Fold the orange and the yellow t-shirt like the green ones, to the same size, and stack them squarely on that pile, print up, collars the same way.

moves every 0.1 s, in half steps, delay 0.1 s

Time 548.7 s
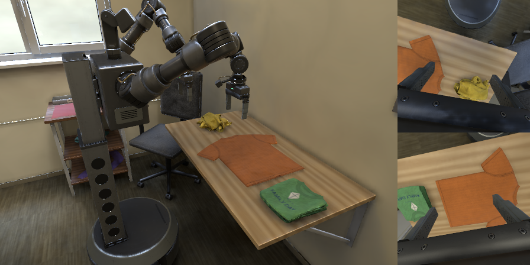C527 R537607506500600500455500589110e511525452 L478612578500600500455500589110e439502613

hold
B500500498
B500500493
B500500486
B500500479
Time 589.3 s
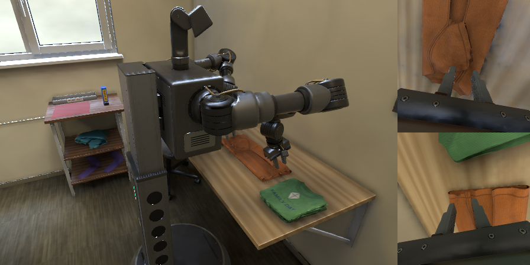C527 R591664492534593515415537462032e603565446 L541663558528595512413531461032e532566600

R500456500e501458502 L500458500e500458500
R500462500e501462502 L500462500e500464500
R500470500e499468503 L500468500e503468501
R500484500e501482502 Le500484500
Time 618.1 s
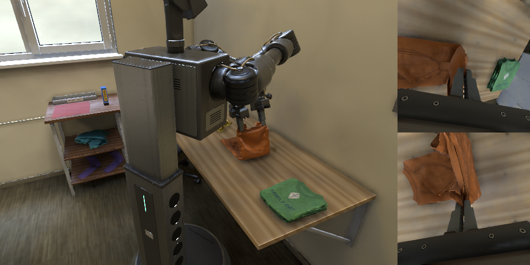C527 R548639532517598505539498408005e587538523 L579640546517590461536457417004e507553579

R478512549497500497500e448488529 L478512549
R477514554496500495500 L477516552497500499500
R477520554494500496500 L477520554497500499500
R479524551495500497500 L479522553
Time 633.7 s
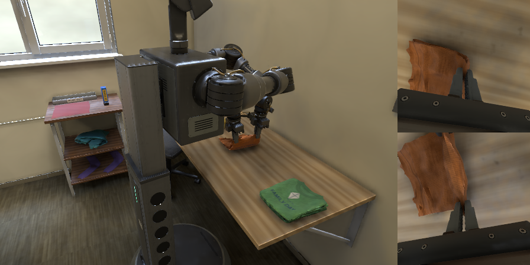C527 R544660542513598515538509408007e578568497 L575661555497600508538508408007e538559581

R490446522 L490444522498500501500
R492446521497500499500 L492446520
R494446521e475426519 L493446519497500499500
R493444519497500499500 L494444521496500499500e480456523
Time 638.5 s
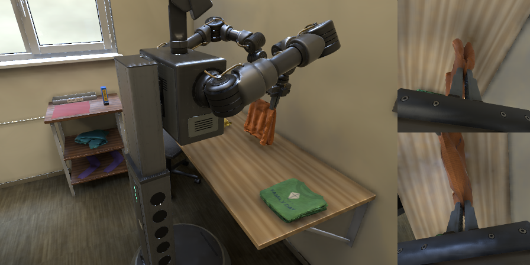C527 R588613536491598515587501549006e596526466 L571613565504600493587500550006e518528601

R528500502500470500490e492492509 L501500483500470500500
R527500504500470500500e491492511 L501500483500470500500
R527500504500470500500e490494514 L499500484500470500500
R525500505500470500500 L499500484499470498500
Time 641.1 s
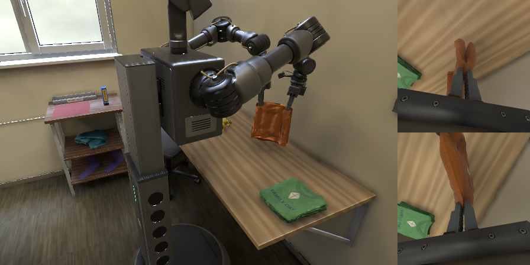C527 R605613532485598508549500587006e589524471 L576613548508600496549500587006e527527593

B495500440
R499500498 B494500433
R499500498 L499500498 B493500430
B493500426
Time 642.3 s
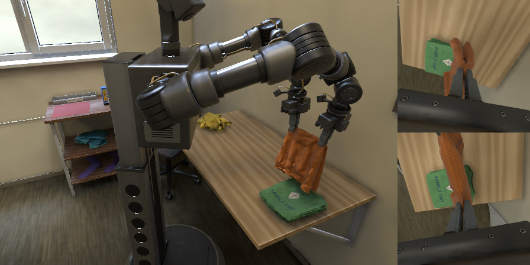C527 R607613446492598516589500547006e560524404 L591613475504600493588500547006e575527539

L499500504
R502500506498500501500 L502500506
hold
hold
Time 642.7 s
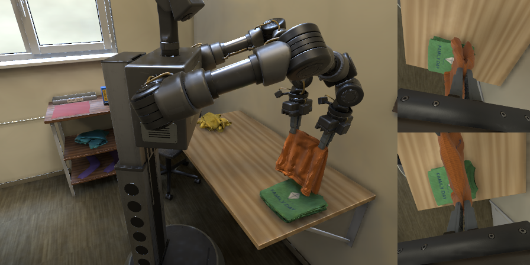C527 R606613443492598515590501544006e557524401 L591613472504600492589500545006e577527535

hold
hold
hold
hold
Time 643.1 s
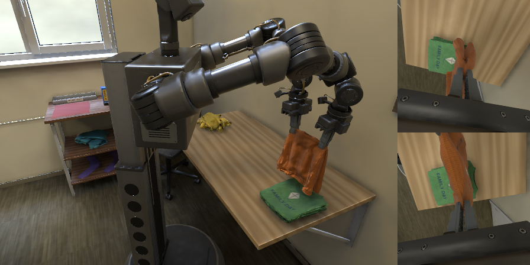C527 R606613443492598515590500545006e557524401 L591613472504600492589500545006e577527535

hold
hold
hold
hold
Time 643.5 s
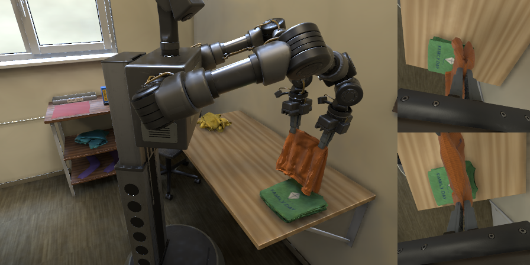C527 R606613443492598515590500545006e557524401 L591613472504600492589500545006e577527535

hold
hold
hold
hold
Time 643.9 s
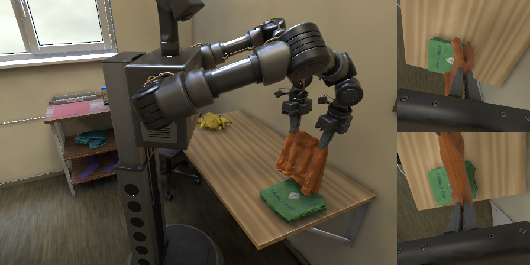C527 R606613443492598515590501545006e557524401 L591613472504600492589500545006e577527535

hold
hold
hold
hold
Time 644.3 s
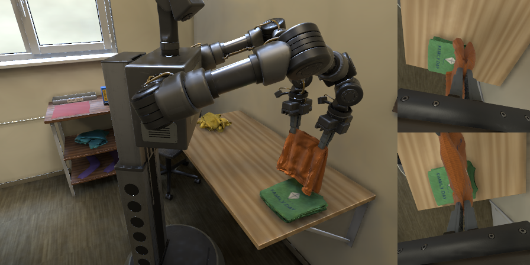C527 R606613443492598515590500545006e557524401 L591613472504600492589500545006e577527535

hold
hold
hold
hold
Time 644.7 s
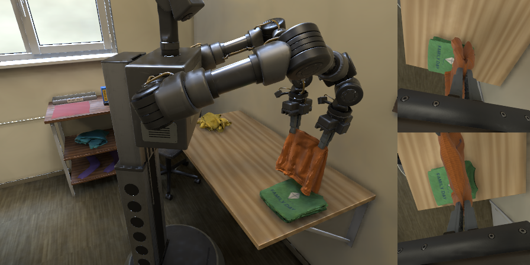C527 R606613443492598515590500545006e557524401 L591613472504600492589500545006e577527535

hold
hold
hold
R506500500501500497500 L506500500
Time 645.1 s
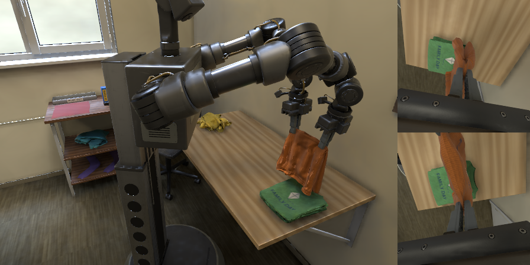C527 R606613443492598515590500545006e557524401 L591613472504600492589500545006e577527535

R513500500 L513498502501502497500
R523500501503500495500 L522500503503502495500
R530502501504500492500 L530500503504502492500
R535502503503502491500 L535500503504500492500
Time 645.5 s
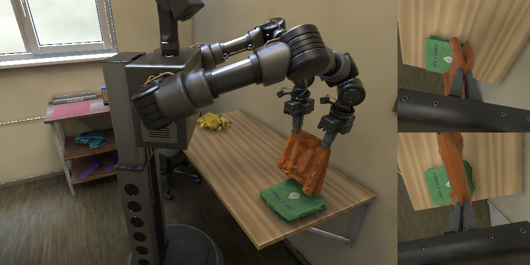C527 R609613443494598517589498545006e557525402 L594613473506600493590497544006e577527535

R539500502503502491500 L540500502503500491500
R544500505505500490500 L545500504505500490500
R548502506505500490500 L546502506505502490500
R545504504505502488500 L544504507505502490500
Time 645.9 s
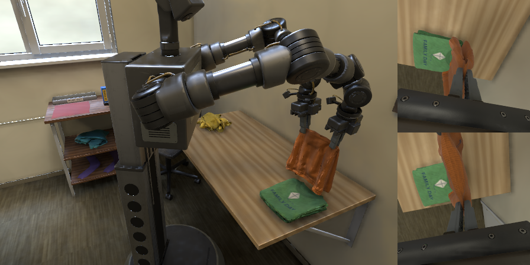C527 R617613444500598520589491544006e558528403 L603613474512599497589491544006e577527532

R542504505505502488500 L542504505505500488500
R538504509505500490500 L538504507505500488500
R537506509505500490500 L535506510505500490500
R535510510505500490500 L535510510505500490500
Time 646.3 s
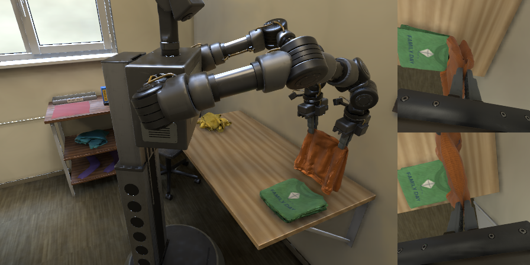C527 R627615446508597523588482544005e560533407 L612615475520598500588482543006e577528529

R533512510505500488500 L535512510505500490500
R528516508505500490500 L528516508503500491500e501504489
R523516507504502492500 L521516508504500492500
R514518504503500495500 L512516505
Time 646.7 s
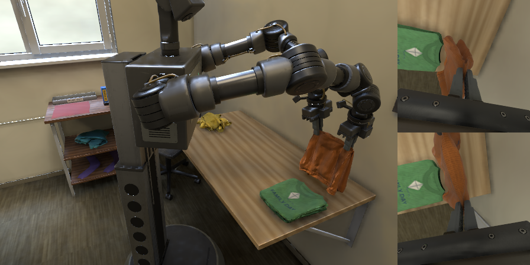C527 R633618448514595526587475543005e561537408 L618618477526597503587475543006e577529527

R504518501 L503518501501502497500
R495518497 L495520497
R488520495 L487520494499500498500
R485520492 L483520493
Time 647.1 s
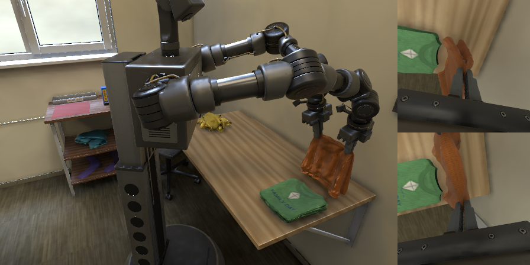C527 R632622447515595527587474543005e561539406 L618622477527596503587474542006e578532526

R482518491 L482518491
R480516490 L480516492
R477514488 L477512488
R475510487 L475510487
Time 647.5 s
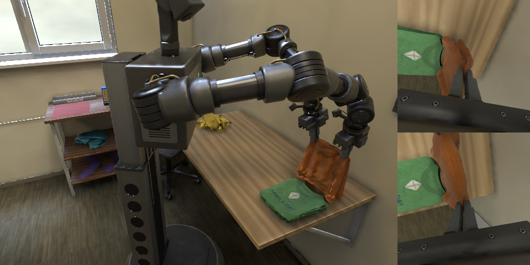C527 R629625445515595527586474543005e561539401 L614625475527596503587474543006e579534525

R470508486 L470510486499500498500
R470508485 L469510487
R470510485 L470510486
R470510486 L470510486498502501500
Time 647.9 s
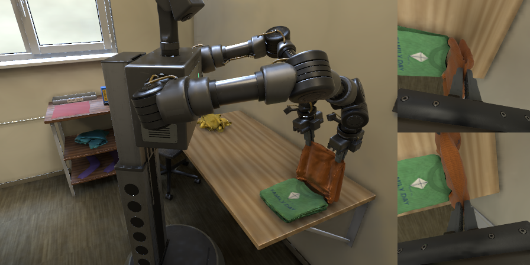C527 R623627443515595527586474543005e560538395 L609627472528596503586474543006e579534524

R470512486 L470512486
R470514486 L470514486499500498500
R472516486 L470516486499500498500
R470516486501500497500 L470516485
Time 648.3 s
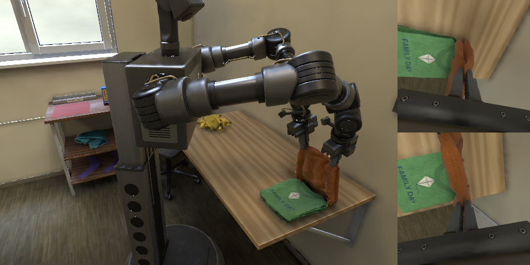C527 R617630440515595527586474543005e559537387 L602630469528596502587474543006e579537522

R470518486 L470518486499502498500e498504482
R470518486 L470518486501502496500
R470520485499502498500 L470518486501500496500
R470522485501502496500 L469522487499500496500
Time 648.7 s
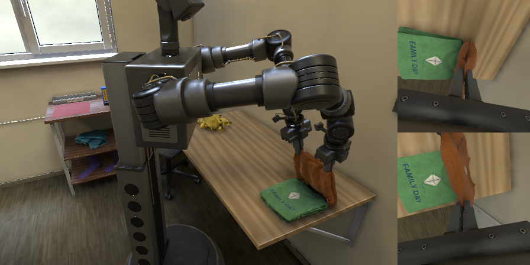C527 R611634437517595527586473543005e558538381 L596634466530595502586472542006e579538517

R470522485501500496500 L470522486499500496500
R470522485 L470522486501502496500
R470522486501500497500 L470522486
R472522486501500496500 L470522486501500496500
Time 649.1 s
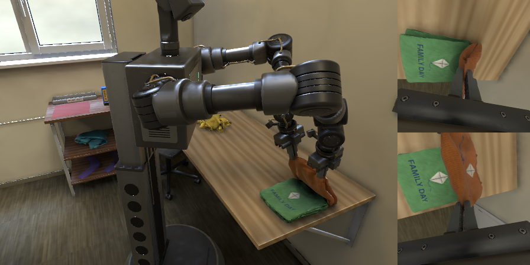C527 R605639434519594528586470542005e556539375 L590639463532595501586470542006e578542513

R472522486501500496500 L472522486501500496500
R472524486501502496500 L472522486
R471526488e491528467 L470524486501502496500
R473526488501500496500e490538463 L470526486500502494500
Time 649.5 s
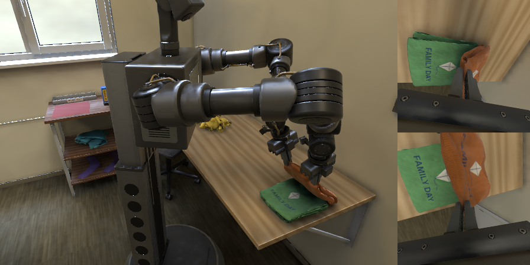C527 R600643431522594528585468542005e555541371 L585643461534594501585468542006e578544508

R472526486501500496500e488534464 L472526486500500494500
R472526486503500495500 L473528488501500496500
R473526488503500495500 L473526488501500496500
R473528488501500496500 L473528488500502494500
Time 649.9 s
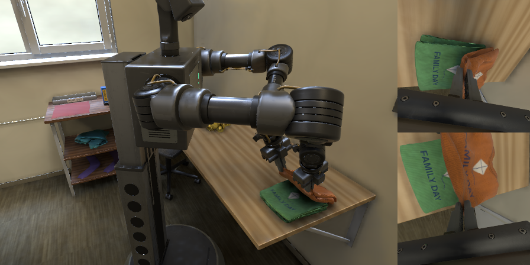C527 R593649428525593529584465542005e552549363 L579649458538592501584465541006e575550500

R475528487501502496500 L473528488500502494500
R475526489503502495500 L475526489501500496500
R475526489503500495500 L475526489501500496500
R477526488501500496500 L477524488
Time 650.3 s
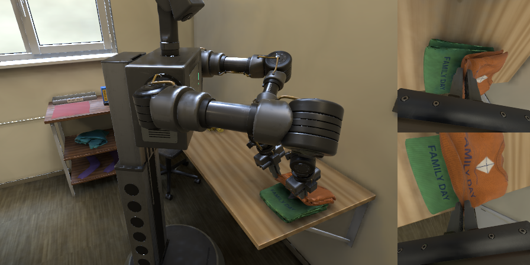C527 R589654426527592529583462541005e551553360 L574654455541591501583462541006e574554495

R477524488501500496500 L475524489501500497500e485518465
R477524488 L479522492503500497500
R478522490501500497500 L479522492
R480522492501500497500e486530477 L480522490501500497500
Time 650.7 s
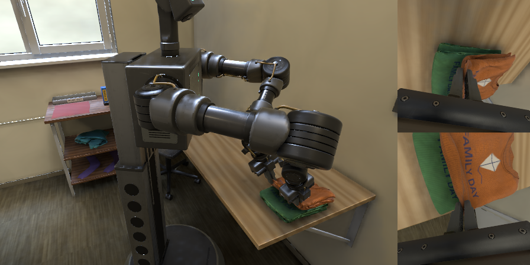C527 R584659424529591530582460541005e549557356 L570659453543590502582460540006e570559489

R480522492501500497500e483534474 L480522492501500496500
R482520491501500497500e482534476 L482520491
R483518493e488520483 L483518493
R487514494e493512490 L487512494
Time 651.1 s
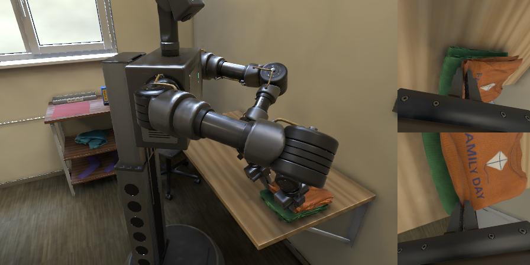C527 R581664422531590531582459540005e546563351 L566664451544590503581458540006e567563484

R490512495 L491512497
R492510496 L491510497502500499500
R492508496500500500500 L492508496
R494506496500500500500
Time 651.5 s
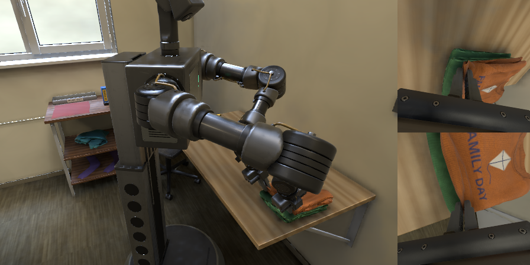C527 R579665421531590531581458540006e545565350 L564665451545589504581457540006e565565481

hold
hold
hold
hold
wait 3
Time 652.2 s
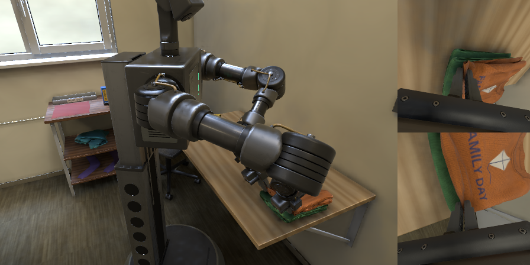C527 R579666421532589531581457540006e544566349 L564666450546589504581456540007e565566480

hold
hold
hold
hold
hold
hold
hold
R497506499
hold
hold
R497504499
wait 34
L497504499
hold
hold
hold
hold
hold
hold
hold
hold
hold
hold
hold
hold
hold
hold
hold
hold
hold
hold
hold
hold
hold
hold
hold
hold
hold
hold
L497504499
hold
hold
hold
hold
hold
hold
hold
hold
hold
R497502499 L497502499
R496500499500500500500 L495498497498500501500
R495498497 L493496498
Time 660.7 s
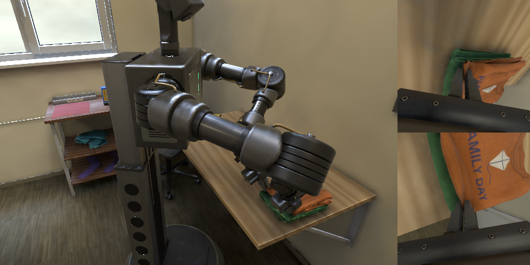C527 R579665421532589531581457540006e544566349 L564665450546589504581456540006e565565480

R493498498501500497500 L492498496499500498500
R492498496 L492498496501500497500e494512494
R492500496501500497500 L491500499503500497500e498526501
R492502496503500495500 L494502500501500497500e499524503
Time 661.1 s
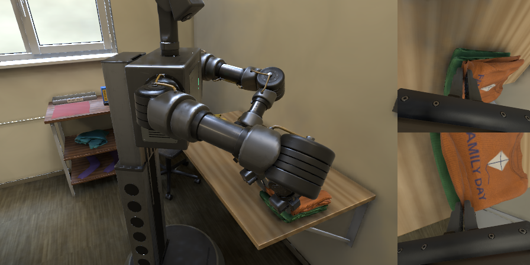C527 R577665420534589532580455539006e543566348 L563665450547588504580455540006e564566479

L497504499e498516501
R496502499501500497500 L499502498499502498500
hold
hold
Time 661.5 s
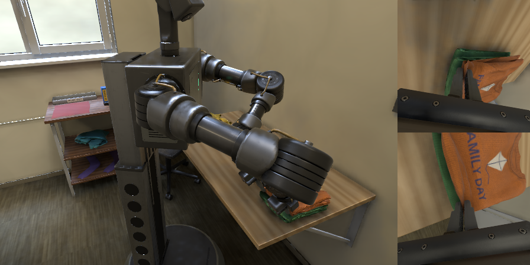C527 R576665420536587533579453539006e541567346 L562665450549587504580454539006e564569479

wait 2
R499498498500500500525 L497498499501498502524
R499496498 L497496499
R497494499499500503500 L497494499
R498492501 L498492501
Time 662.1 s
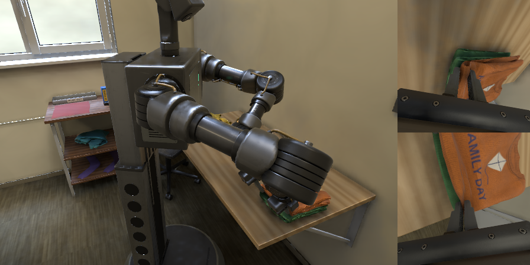C527 R576665420536587533579453539008e541567345 L562665449548588505580454539024e563569479

R501490502 L498492501498500501500
R498492501499500503500 L497492499
R495490497 L495490497499500503500
R492488496497500505500 L490488495497500505500
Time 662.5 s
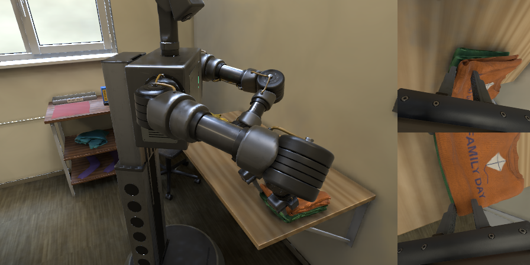C527 R576663420534588533580454539031e542565346 L561663449548588504580455540030e564568479

R490482495496500508500 L487482494496500508500e508468504
R488474495494500513500 L487474494495500512500e511450507
R491468497492500515500 L491466497494500514500e516448518
R494464500492500515500 L496464499492500515500e523458532
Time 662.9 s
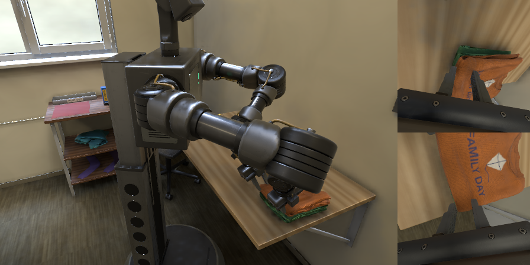C527 R574659418529591530582460540031e543560347 L559659448543590502582460541030e565562480

R499460503492500515500 L499462503492500515500e526454540
R504456505492500515500 L502458506493500517500e525446545
R507454508491500518500 L504454507491500518500e525446551
R506454511490500520500 L507454510491500518500e530454566
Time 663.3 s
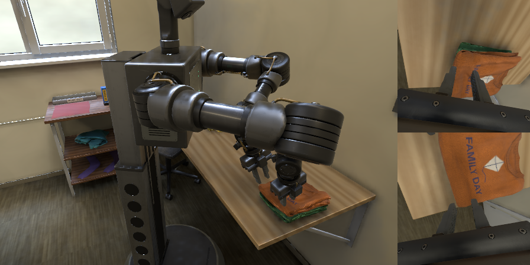C527 R574651419518595525586472543031e547548354 L559651449532595497586473543030e571550490

R513444515492500520500 L513446515491500518500
R514448517492500520500 L514448518492500520500
R514456517492500515500 L514454517493500517500
R511468513493500511500 L510468511494500513500
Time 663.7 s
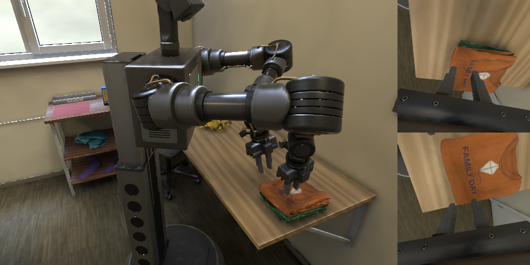C527 R576640422505598519589487544031e550538362 L561640452519598490589487544030e576542505

L506484504
R502494499
R499500498
hold
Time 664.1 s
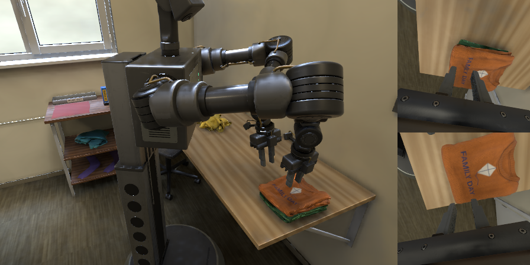C527 R577637423502599516589491544031e551537364 L562637453515598488589491544030e577541508

hold
B497500500
B486500500
B472500500
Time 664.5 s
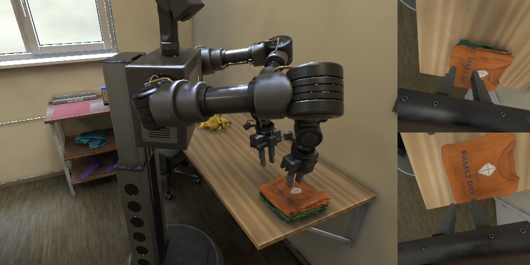C527 R576637423502599516589491544031e549537365 L562637453515598488589491544030e575542509

B459500500
B450500499
B444500499
R498498501500500500500 B442500499
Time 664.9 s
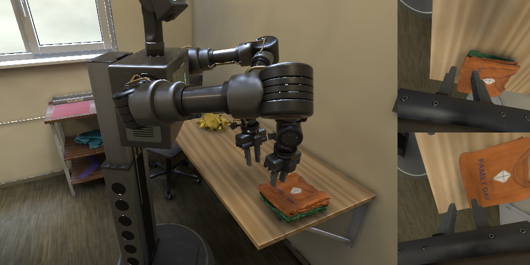C527 R557637426502599516589491544031e528537368 L542637455515598488589491544030e554542512

B445500500
B451500500
B462500500
B474500500
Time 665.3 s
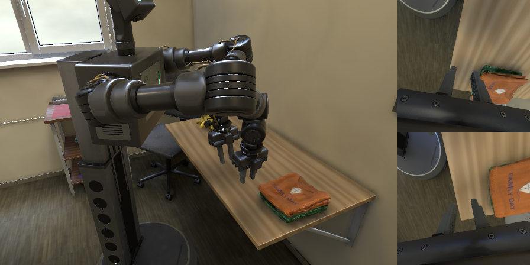C527 R534636429502599516589491544031e506537371 L519637459516598488589491544030e533542515

B489500500
B498500504
B501500512
R503502501 B501500521
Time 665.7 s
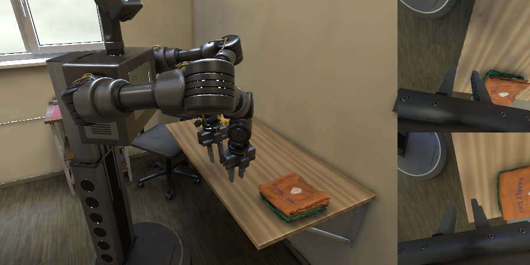C527 R529637430502599516589491544031e504537372 L515637460516598488589491545030e529541516

L497498505 B500500530
B500500538
R499500504 B500500545
B500500552
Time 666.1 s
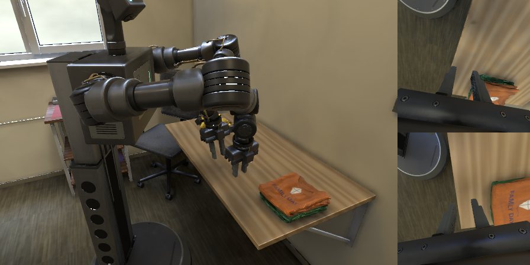C527 R533637440500599517585491552031e513537380 L516637469517598490585491552030e526542526

B500500559
L499498503 B500500564
L497498503 B500500570
R499498503 B500500574
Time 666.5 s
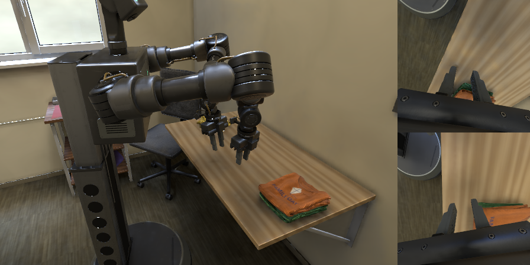C527 R539637462497599516575491566031e529537399 L517637487518598493575491566030e517542545

B500500577
B500500579
B500500580
B500500581
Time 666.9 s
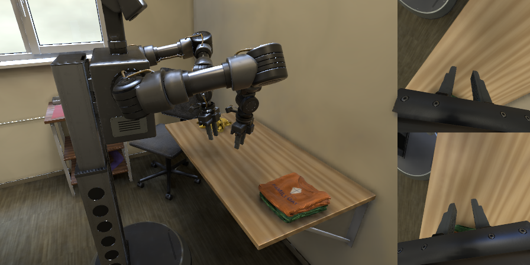C527 R539637492493599515557491581031e545537428 L512637511519598497557491582030e498541567

B500500579
B500500579
B500500577
B500500572
